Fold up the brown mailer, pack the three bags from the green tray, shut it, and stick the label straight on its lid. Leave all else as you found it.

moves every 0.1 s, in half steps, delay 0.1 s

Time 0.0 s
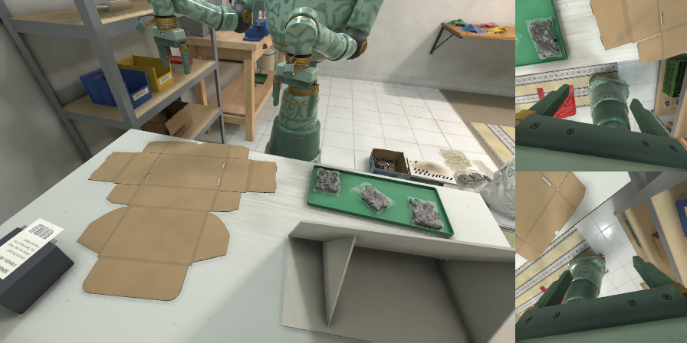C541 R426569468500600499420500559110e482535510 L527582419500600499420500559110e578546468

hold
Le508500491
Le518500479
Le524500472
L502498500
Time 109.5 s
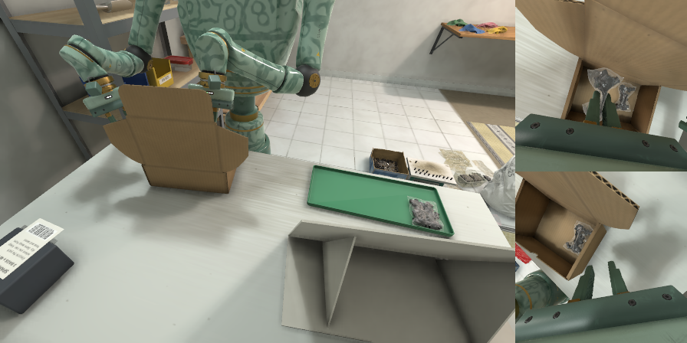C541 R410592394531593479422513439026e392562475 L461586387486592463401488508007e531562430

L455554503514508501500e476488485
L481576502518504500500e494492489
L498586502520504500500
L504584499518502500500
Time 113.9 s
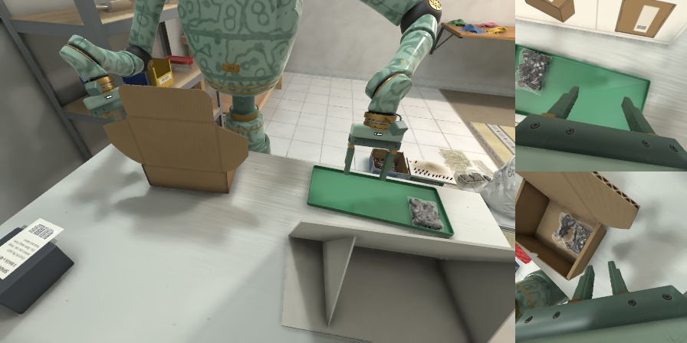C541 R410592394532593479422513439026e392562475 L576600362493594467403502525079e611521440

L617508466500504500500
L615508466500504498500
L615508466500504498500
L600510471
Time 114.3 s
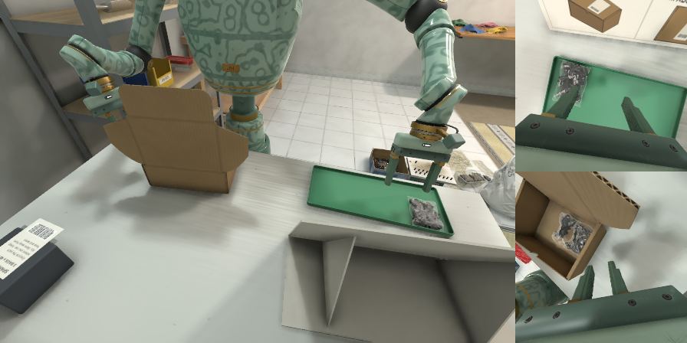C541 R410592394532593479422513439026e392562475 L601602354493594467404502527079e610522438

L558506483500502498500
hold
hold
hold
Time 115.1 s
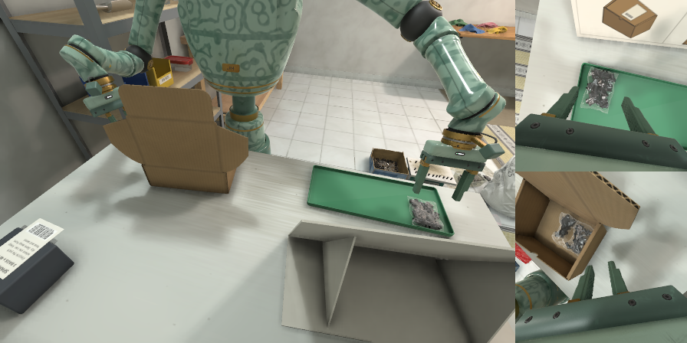C541 R410592394531593479422513439026e392562475 L611607351493595470404502529073e604528432

L499548496511500498500
L500544498508500500500
L500538500508500500500
L498522500
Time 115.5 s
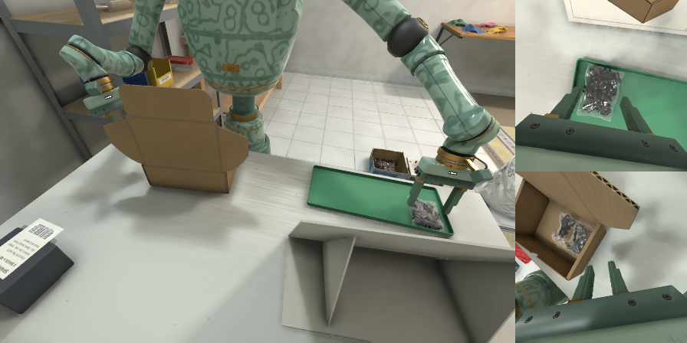C541 R410592394531593479422513439026e392562475 L611617350493597478404500529073e595534424

hold
hold
hold
hold
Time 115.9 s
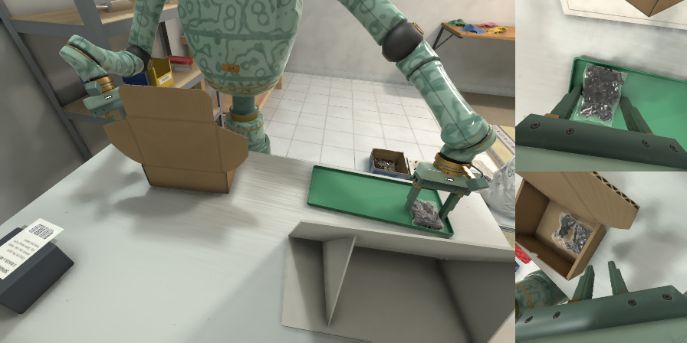C541 R410592394531593479422513439026e392562475 L611619350493598479404500529073e594534424

hold
L500502502500500500460
L500502502500500500460
L500500500500500500460
L500496500500500500490
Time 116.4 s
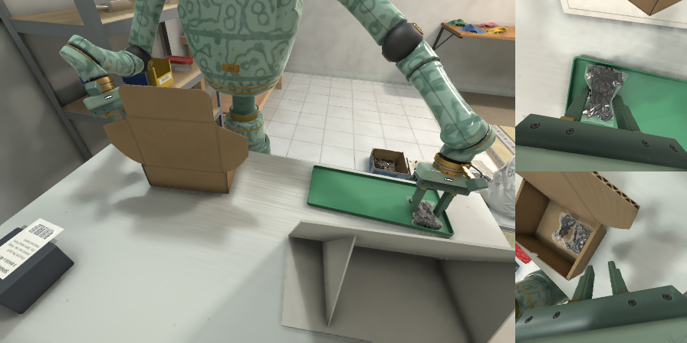C541 R410592394531593479422513439026e392562475 L611619350493598479404500529023e594535424

L500494500500500500490
L500494500500500500490
L500494500500500500491
L500490500498500500493
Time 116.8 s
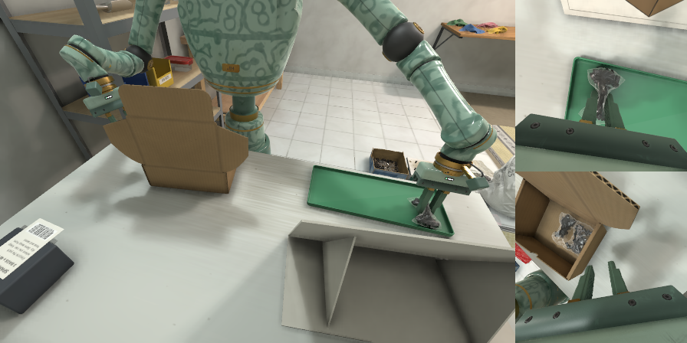C541 R410592394531593479422513439026e392562475 L611619350493598479404500529014e595534424

L502470500494500501495
L500446502487500502500
L484438507487498502500
L465444513487498502500
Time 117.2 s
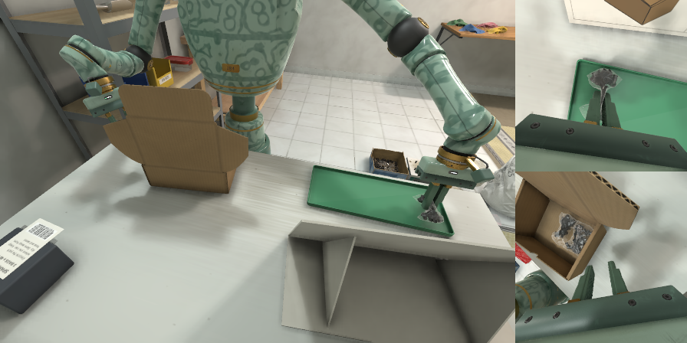C541 R410592394532593479422513439026e392562475 L611611350493596474404501529006e603529432

L441454521490498500490
L421460527492498500500
L410464533493496503500
L407464534493496503500
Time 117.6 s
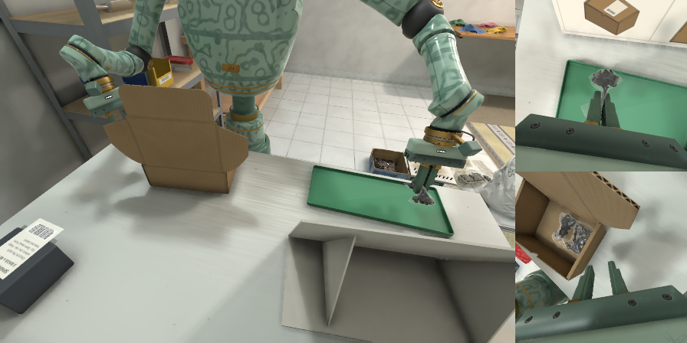C541 R410592394532593479422513439026e392562475 L597602355494594467404504527004e611519439

L407464534494496501500
L408464533494496501500
L408466533494496501500
L414468530494496501500
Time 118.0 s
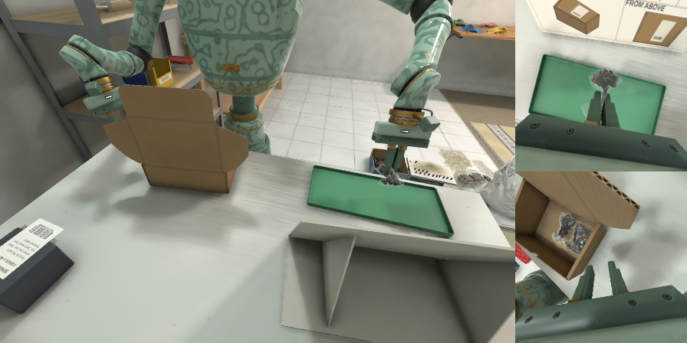C541 R410592394531593479422513439026e392562475 L578594362495592462403504524004e613515441

L447478520
L480492506
hold
hold
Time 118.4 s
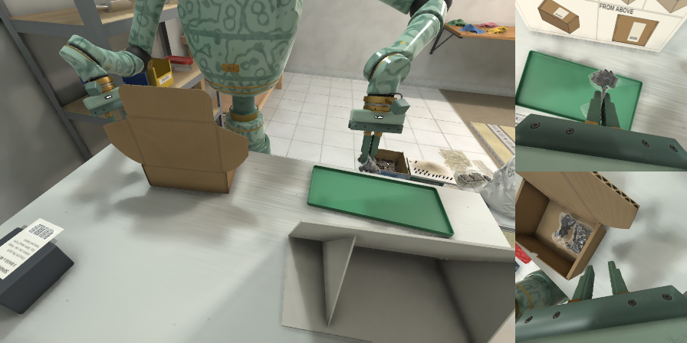C541 R410592394532593479422513439026e392562475 L568591365495591460403505522004e613516441

hold
hold
hold
hold
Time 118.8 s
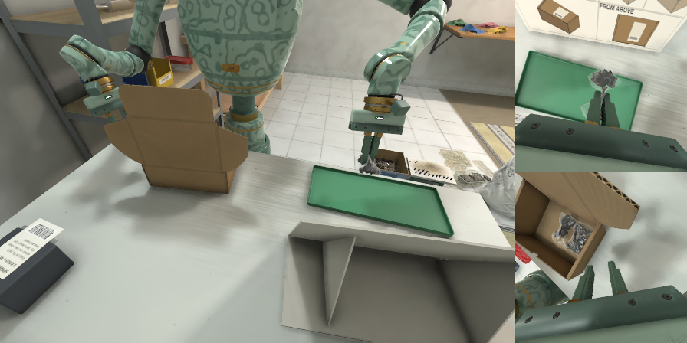C541 R410592394532593479422513439026e392562475 L569591365495591460403505522004e613516441

hold
L500498502
hold
hold
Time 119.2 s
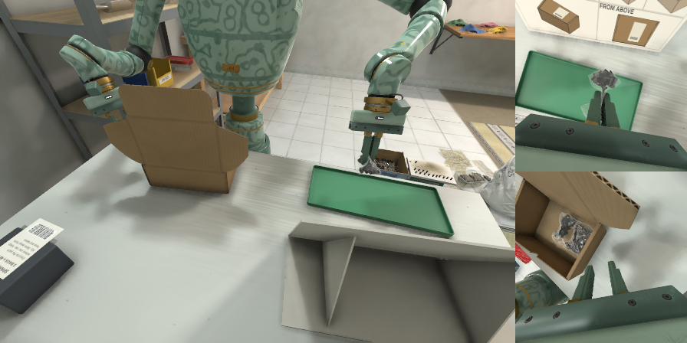C541 R410592394532593479422513439026e392562475 L569591365495591460403505522004e613516441

hold
hold
L455496511
L412492523
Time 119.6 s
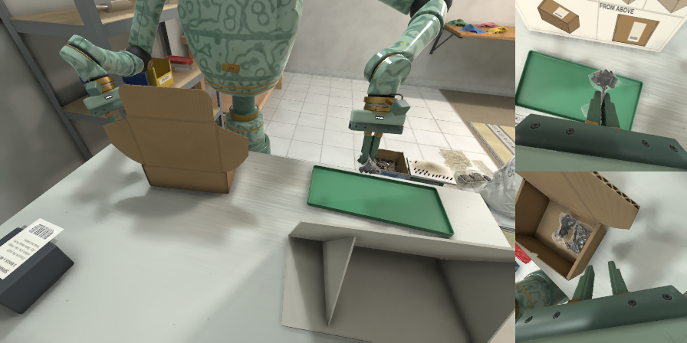C541 R410592394531593479422513439026e392562475 L568591366495592460403505522004e612517441

L390490529500498502500
L392490529
L390492531
L392492529500498500500
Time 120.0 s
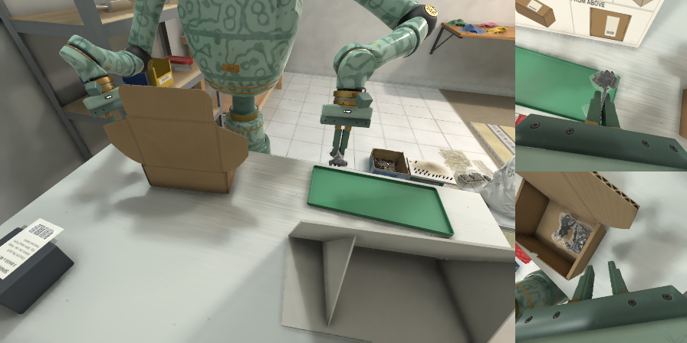C541 R410592394531593479422513439026e392562475 L546589372495591460402504521004e604533437

L390492529
L392492529502498502500
L392492529
L394492530
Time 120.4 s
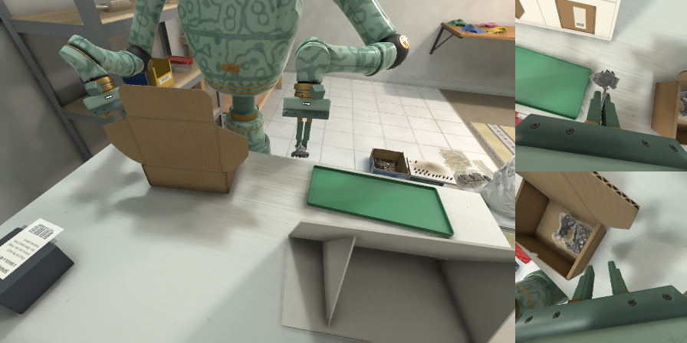C541 R410592394531593479422513439026e392562475 L523587378495592460402503519004e587548432

L394492528500498502500
L393492527
L394492522502498502500
L393496517502496502500
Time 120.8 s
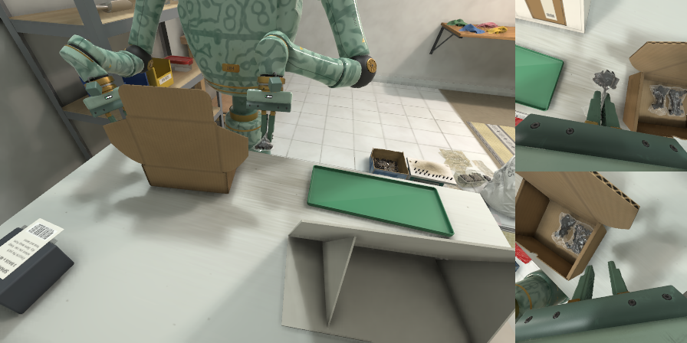C541 R410592394531593479422513439026e392562475 L500586383495591460402502518004e565558428

L391498513504496503500
L392498511503496505500
L394500507503496505500e402500489
L407510508503496505500e419494488
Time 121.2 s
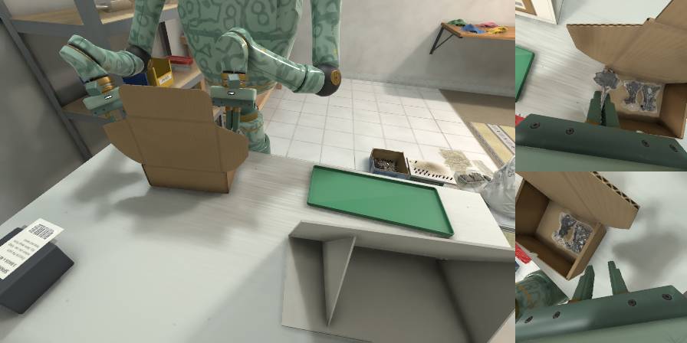C541 R410592394531593479422513439026e392562475 L477586386494592462401500514004e542561427

L434532505509498504500e447492489
L460556504516500501500e471492490
L484576501518500500500e491492492
L498586500518500500500e500496492
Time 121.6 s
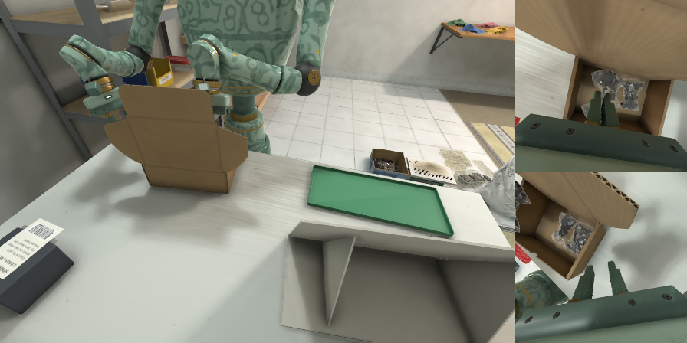C541 R410592394531593479422513439026e392562475 L464594387494595470401498512004e533559425

L504586501518500500500e501498494
L504576501516500499500e499498496
L504562501513500498500
L504548499508500500500
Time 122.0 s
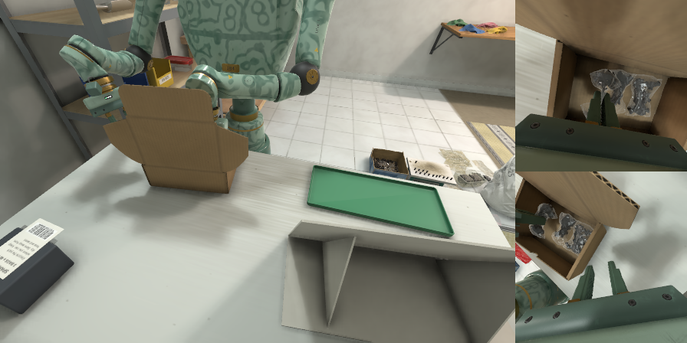C541 R410592394531593479422513439026e392562475 L464611387496598482401498512004e532559424

L504526499
L502508500
hold
hold
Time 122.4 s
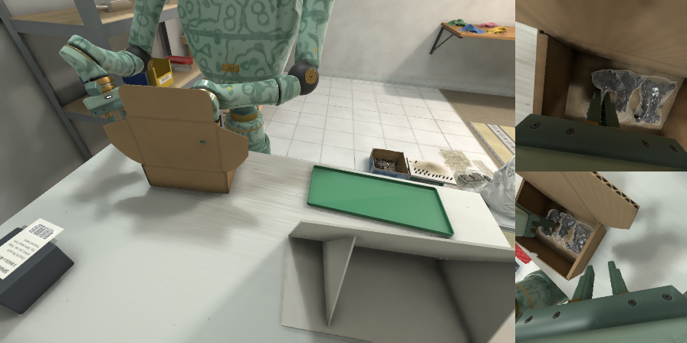C541 R410592394531593479422513439026e392562475 L464616386496599484401497512004e532559424

L502500500500500500540
L502500500500500500540
L500500500500500500540
L500500500500500500534
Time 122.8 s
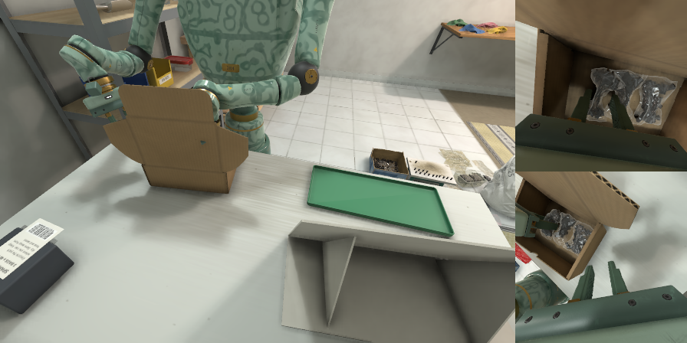C541 R410592394532593479422513439026e392562475 L464616386496599484401497512058e532559424

hold
hold
L500498502
L500492502
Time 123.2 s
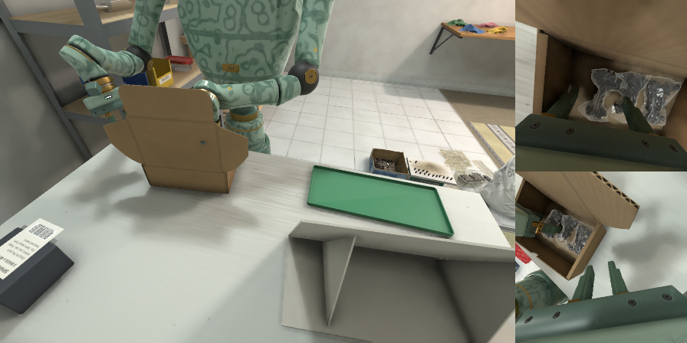C541 R410592394532593479422513439026e392562475 L464616386496599485401498512078e532559424

L500482500
L500452500494500501500
L500418500484500501500
L508406500477500502500
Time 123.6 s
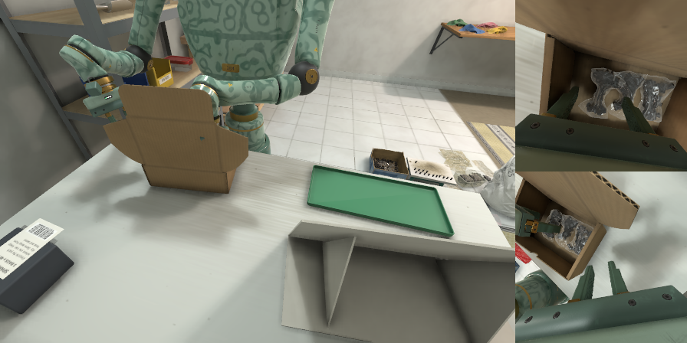C541 R410592394532593479422513439026e392562475 L464609386495598481401497512078e533559424

L519412498477502504500e526504501
L542438494484520507500e563498490
L565470493496542509500e604488480
L585492493504556511500
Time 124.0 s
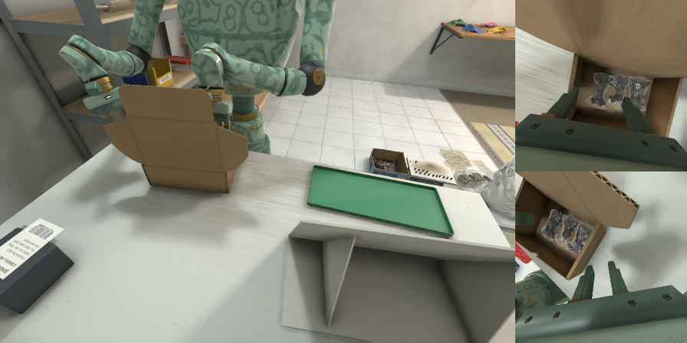C541 R410592394532592479422513439026e392562475 L470593386488594469403495522078e547559423

L595502493504560511500
L599506493504562513500
L598504491504560513500
L582496478499554514500
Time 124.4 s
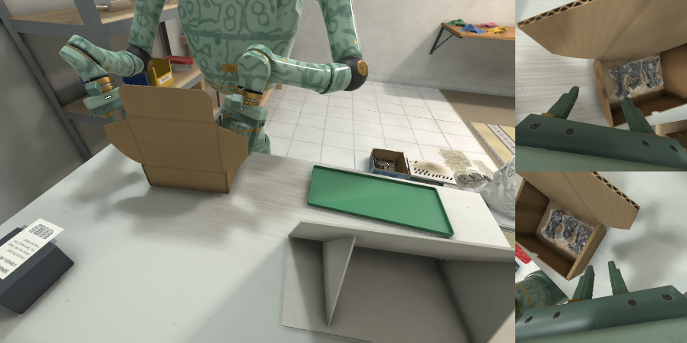C541 R410592394532592479422513439026e392562475 L490594384469593481422487562078e576550423

L561486459493550515500
L536474434484542517500
L511462414477534522500
L498454406475530524500
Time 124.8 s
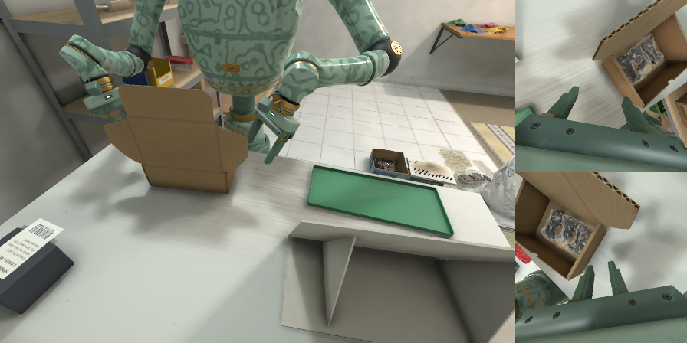C541 R410592394532593479422513439026e392562475 L500590374453587487449485585078e585543422

L497452402473530523500
L497452404473530523500
L494454407473528523500e467502473
L496468436480520516500
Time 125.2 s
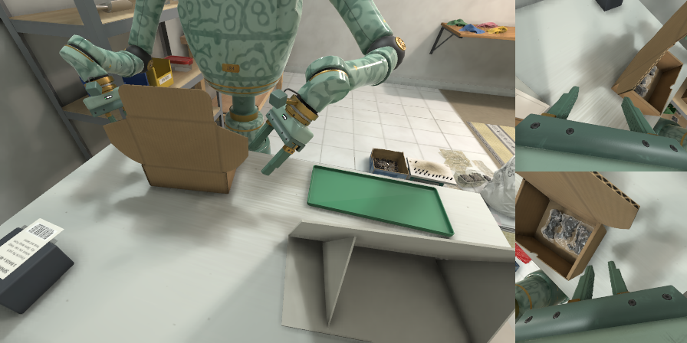C541 R410592394531593479422513439026e392562475 L500580353436575485471495596078e580541416

L499486475
hold
hold
hold
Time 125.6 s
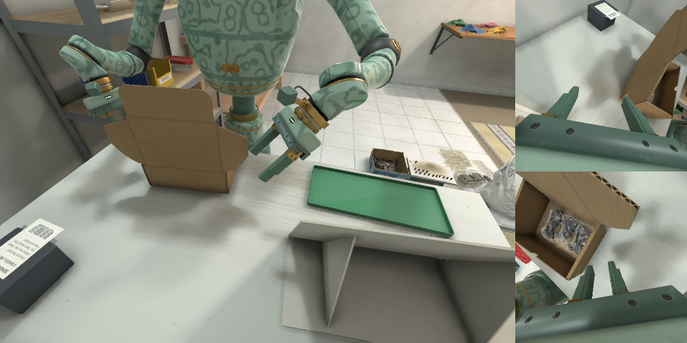C541 R410592394532593479422513439026e392562475 L500577347431571484478499597078e579541415

hold
R500500500 L500502502
Re505494503 L500502502e495496503
R500502500e509488504 Le493490505
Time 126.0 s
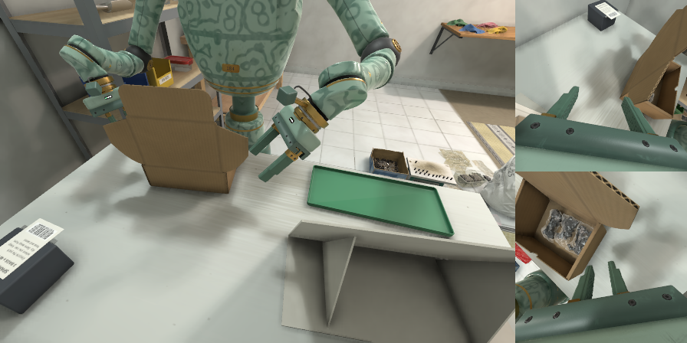C541 R410592394531593479422513439026e392562475 L500577347431571484477500597078e579541415

R500502502e513480507 L500500500e491484506
Re515476507 Le488482508
Re515470507 Le488476510
Re515468507 Le486474509
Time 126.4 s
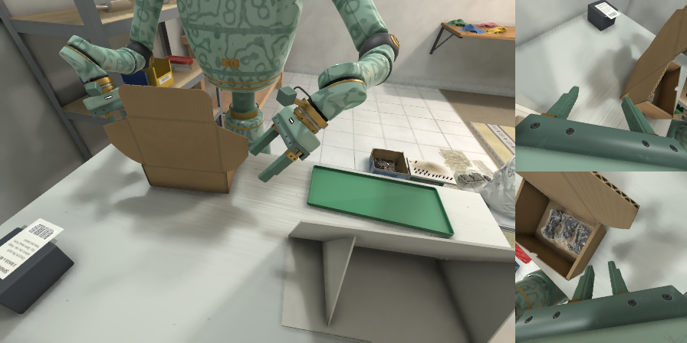C541 R410592394532592479422513439026e395557477 L499577347431571484477499597078e576537417

Re515466507 Le486474509
Re513466505 Le486474507
R500498500e511468504 Le486476507
Re509474504 L500498502e489480506
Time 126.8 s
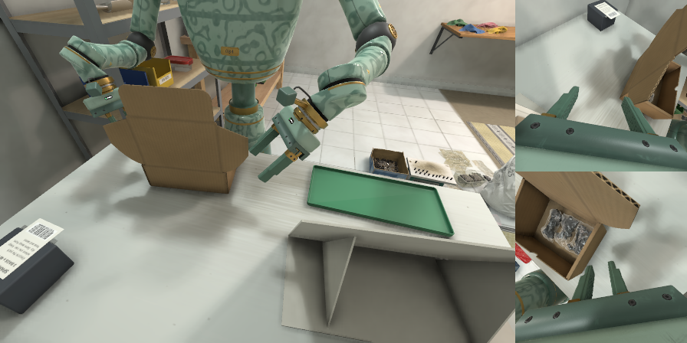C541 R410592394532592479422513439026e398550478 L499577347431571484477499597078e573532418

Re505482503 L500498502e493484505
R500498502 Le498490502
L500498500
hold
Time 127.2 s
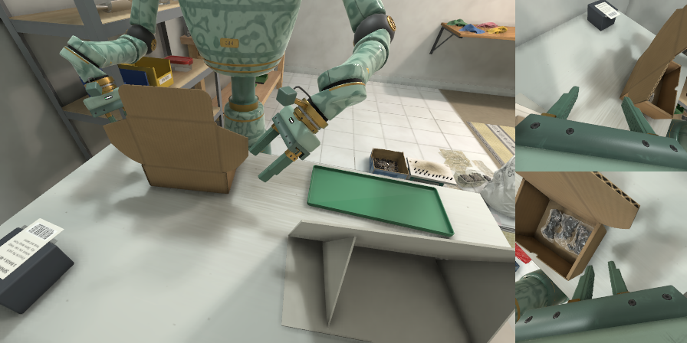C541 R410592394532592479422513439026e398547478 L499577347431571484477499597078e572529419

hold
R504464489490476490514 L500498500500500500482
R511428478478450479500
R512412472473438474500
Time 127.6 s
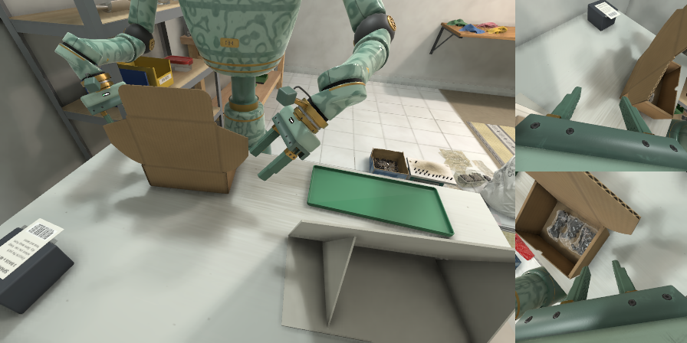C541 R411585392542588478434513426040e395545476 L499577347431571484477499597060e572529419

R512414472475438474500e469472451
R511412474475438474500e475468442
R512416472475440474500
R511442457481456482500
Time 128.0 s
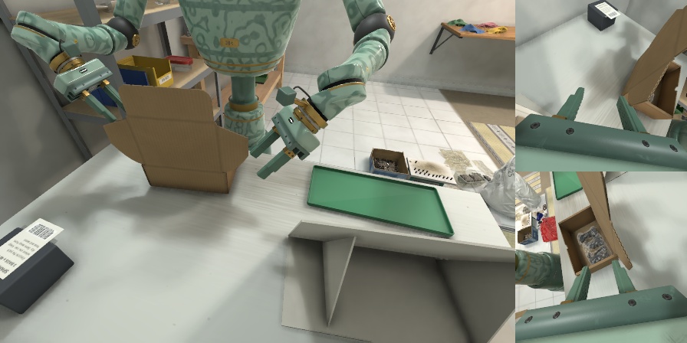C541 R414567386565575487476504403040e389538464 L499577347431571484477499597060e572529419

R512472441488474489500
R520502441495488495500
R530524451
R540538471 L502498502
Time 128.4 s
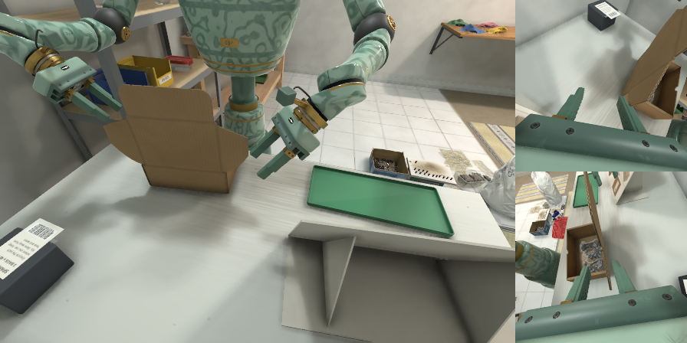C541 R418565374570571493489500401040e393532450 L499577347431571484477499597060e572529419

R547546487
R552550494
R550544496
R531528498
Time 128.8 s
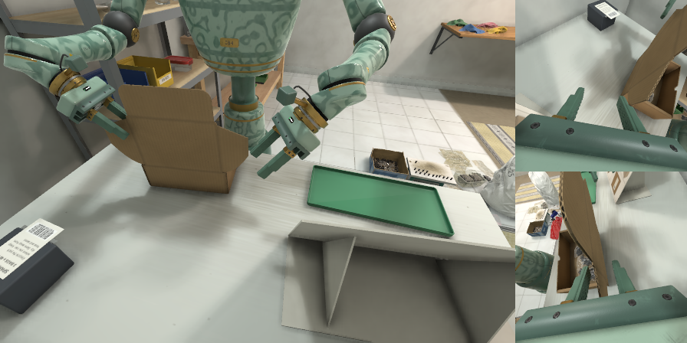C541 R428575372570571492489500401040e401535448 L499577347431571484477499597060e572529419

R510510500
hold
hold
hold
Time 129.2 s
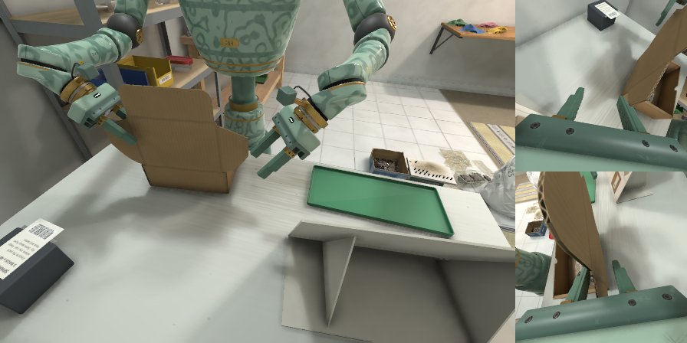C541 R429576372570571492488500401040e402535448 L499577347431571484477499597060e572529419

hold
L502498500
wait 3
R502500500500500500460 L474502519498504500500
L452504537498508500500
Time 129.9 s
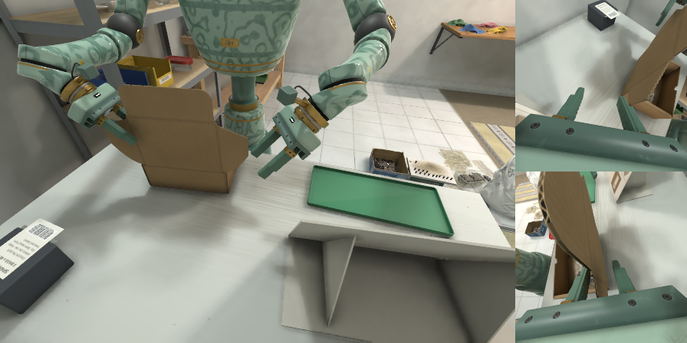C541 R429576372570571492488500401040e402535448 L499577348431571484477500597060e572530419

L462502545498512500500
L487498544500518500500
L495498544500522500500
L491500545500522502500
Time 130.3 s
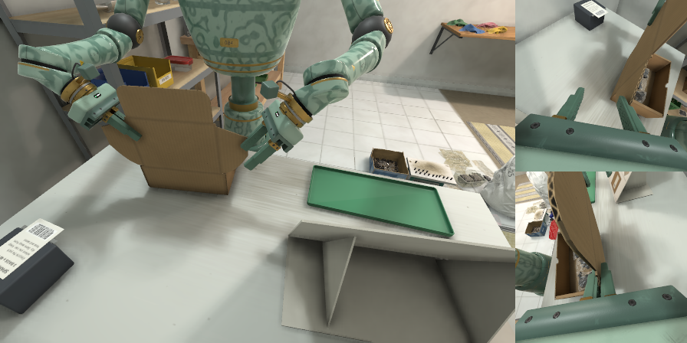C541 R429576372570571492489500401003e402535448 L493577357430571491488501599060e573531421

L481500545500522500500
L473500544500524500500
L462500537500522500500
L457500530502520500500
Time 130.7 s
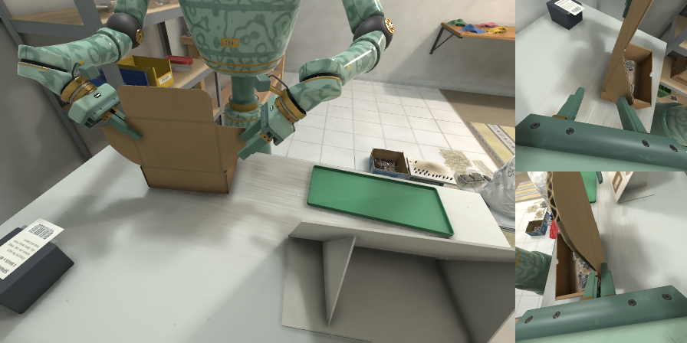C541 R429576372570571492489500401003e402535448 L489578366429571502505501600060e571531421

L454498524502514500500
L454498515
L456496505
L460496498
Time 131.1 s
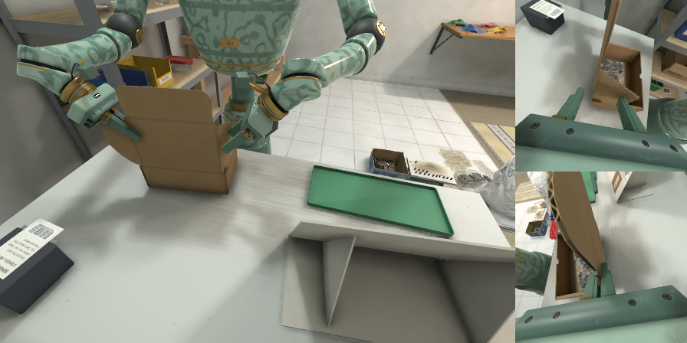C541 R429576372570571492489500401003e402535448 L479578370430571509513500599060e565532418

L460496496
L462494495
L476496495
hold
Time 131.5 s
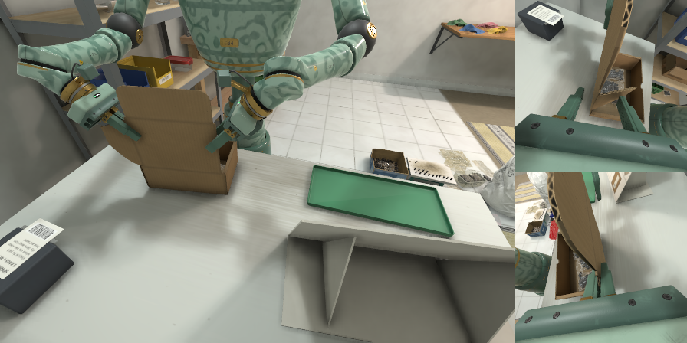C541 R429576372570571492488500401003e402535448 L472577369430571509513500599061e559532416

hold
hold
L500500502500500500460
L500500502500500500460
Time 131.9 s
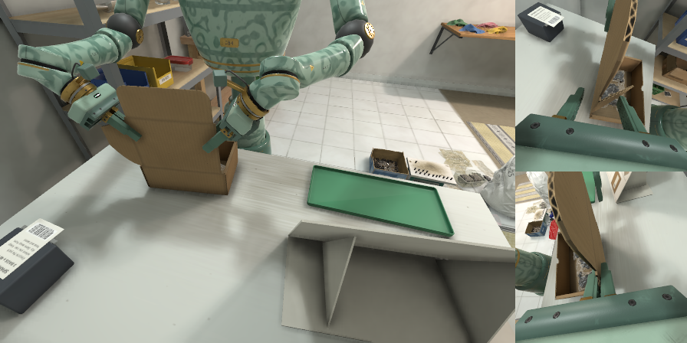C541 R429576372570571492488500401003e402535448 L471577369430571509513500599043e559532416

L500498500498500500460
L500498500500500500490
R498498500500502500500 L500500502500500500492
hold
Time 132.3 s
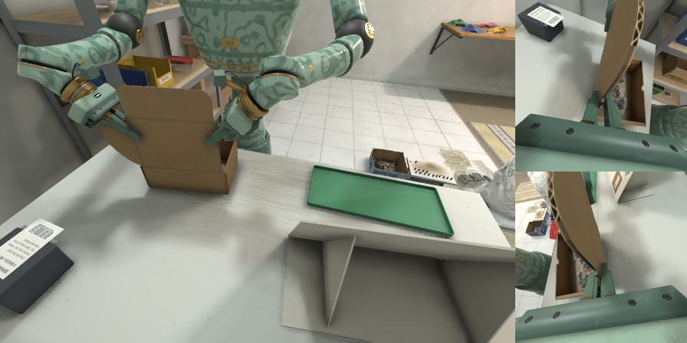C541 R429576372570571492489500401003e402535448 L471577369430571509513500599012e559532416

hold
hold
hold
hold
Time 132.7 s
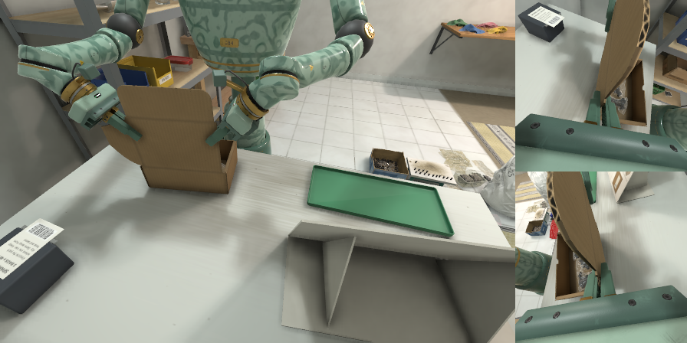C541 R429576372570571492489500401003e402535448 L471577369430571509513501599006e559532416

R498498500500502500540
R498498500500502500540
R500500500500502500540
hold
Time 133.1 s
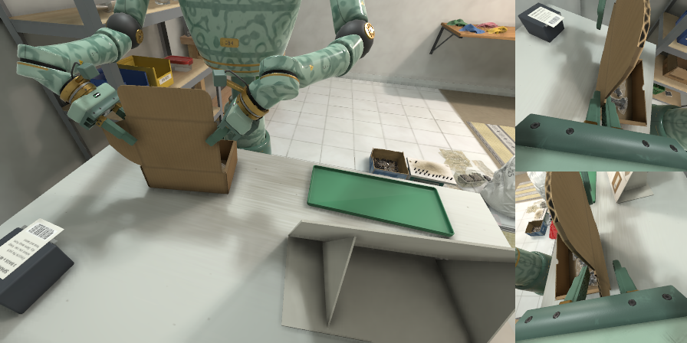C541 R429576372570571492489500401057e402535448 L471577369430571508513501599006e559532416

hold
hold
R491492502500502500500
R470472506500504500500
R449454508500506500500e473498513
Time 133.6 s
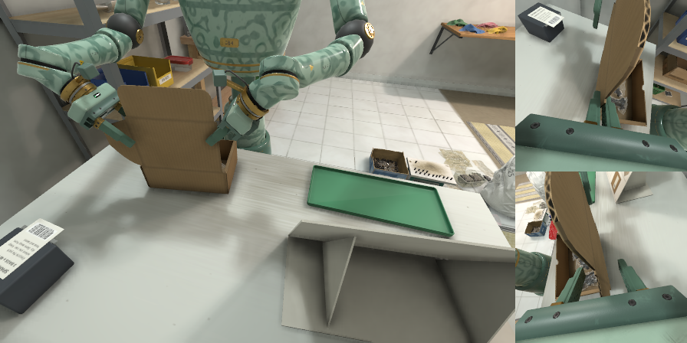C541 R428575372570571491487500401060e400535449 L471577369430571509513501599006e559532416

R441448511500508500500e467494514
R443448509500508498500
R443448509500508498500
R445458499500518500500
